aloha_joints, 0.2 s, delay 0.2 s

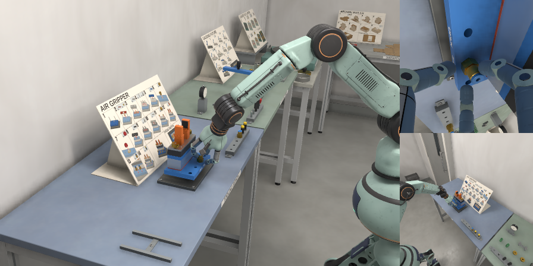R joints -23 35 91 -47 40 91, 591 138 76, 40 -29 -87, 72 -48 49, 31, tips 0 -23 147, 22 13 147, -19 12 147. Torso joints 272. Base. Camera 164 1418 768, 30 -86 -41, -94 -34 3
[-0.395, 0.619, 1.585, -0.824, 0.691, 1.596, 0.22, 0.000, -0.023, 0.147, 0.022, 0.013, 0.147, -0.019, 0.012, 0.147, 0.272, 0.000, 0.000, 0.000]

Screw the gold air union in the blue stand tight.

[-0.389, 0.590, 1.551, -0.787, 0.719, 1.541, 0.20, 0.000, -0.022, 0.147, 0.019, 0.011, 0.146, -0.019, 0.012, 0.147, 0.272, 0.000, 0.000, 0.000]
